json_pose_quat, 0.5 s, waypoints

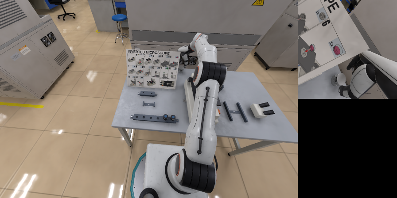R 899 -66 830, 10 -18 -98, 87 50 -1, 44, tips 21 21 177, 21 112 178, 9 62 105, -14 57 94, -31 55 84. Base. Camera 17 162 1435, 59 5 -80, 9 -100 0
{"arm": {"position": [0.899, -0.066, 0.830], "rotation": [0.086, 0.498, 0.862, -0.052], "gripper": 0.044, "thumb": [0.021, 0.021, 0.177], "index": [0.021, 0.112, 0.178], "middle": [0.009, 0.062, 0.105], "ring": [-0.014, 0.057, 0.094], "little": [-0.031, 0.055, 0.084]}, "base": [0.000, 0.000, 0.000]}

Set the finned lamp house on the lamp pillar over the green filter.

{"arm": {"position": [0.910, -0.074, 0.773], "rotation": [0.093, 0.501, 0.859, -0.054], "gripper": 0.045, "thumb": [0.021, 0.022, 0.177], "index": [0.021, 0.111, 0.178], "ring": [-0.014, 0.057, 0.093], "little": [-0.030, 0.056, 0.084]}}
